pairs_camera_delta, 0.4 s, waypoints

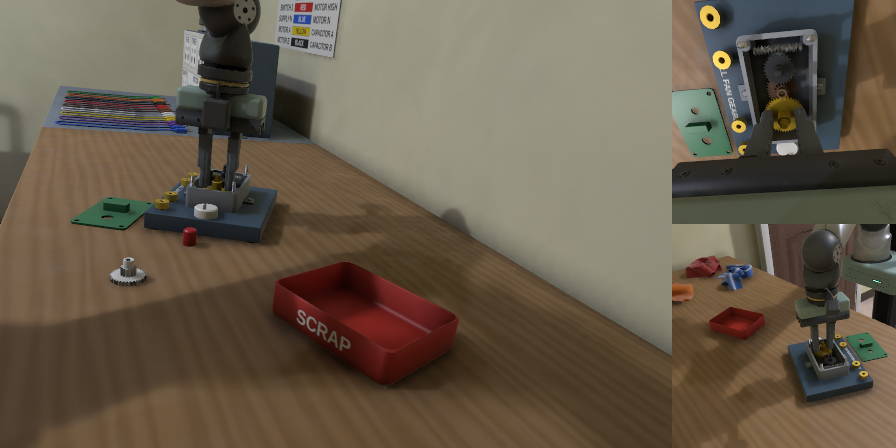R -165 -62 727, -14 94 32, 99 14 4, 24. Camera 256, 14 -94 -32

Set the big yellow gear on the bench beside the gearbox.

position x=+0 y=+0 z=+0 rotation rx=-0.1 ry=+0.0 rz=+0.0 grip=-24
